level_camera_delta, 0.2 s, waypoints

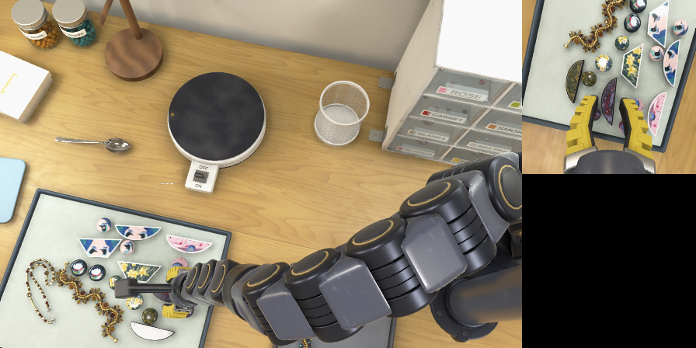R -139 826 73, -42 91 2, 7 1 100, 32. Camera 865, 0 95 31, 100 0 0

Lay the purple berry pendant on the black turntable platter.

R495512501500500500498
